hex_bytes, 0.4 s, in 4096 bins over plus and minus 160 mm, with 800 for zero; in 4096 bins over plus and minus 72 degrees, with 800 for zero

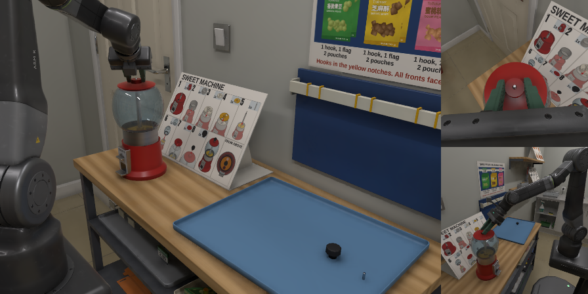R -251 256 1191, -4 71 71, 100 1 5, 31. Base. Camera 560, 0 37 93, 100 0 0

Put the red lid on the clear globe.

7D07FF834800800800FED800800800
